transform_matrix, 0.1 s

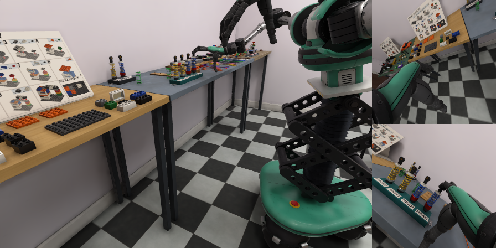R 612 -193 876, 60 7 -80, 80 2 60, 96, tips 16 -36 106, 21 130 107, 4 131 108, -12 131 104, -31 124 85. L 361 432 1021, -1 0 -100, -98 -19 1, 96, tips 15 12 123, 21 -106 124, 4 -106 125, -13 -107 122, -28 -104 102. Base. Camera 352 995 1042, 28 -87 -41, -96 -29 -3
right matrix: -0.056 0.802 0.595 0.612 0.997 0.015 0.072 -0.193 0.049 0.598 -0.800 0.876; gripper: 0.096; thumb: 0.016 -0.036 0.106; index: 0.021 0.130 0.107; middle: 0.004 0.131 0.108; ring: -0.012 0.131 0.104; little: -0.031 0.124 0.085
left matrix: 0.194 -0.981 -0.011 0.361 -0.981 -0.194 -0.002 0.432 0.000 0.012 -1.000 1.021; gripper: 0.096; thumb: 0.015 0.012 0.123; index: 0.021 -0.106 0.124; middle: 0.004 -0.106 0.125; ring: -0.013 -0.107 0.122; little: -0.028 -0.104 0.102
base: 0.000 0.000 0.000

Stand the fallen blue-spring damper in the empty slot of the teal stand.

right matrix: -0.056 0.801 0.597 0.612 0.997 0.015 0.073 -0.193 0.049 0.599 -0.799 0.874; index: 0.010 0.131 0.104; middle: 0.016 0.127 0.109; ring: -0.013 0.131 0.104; little: -0.031 0.125 0.083
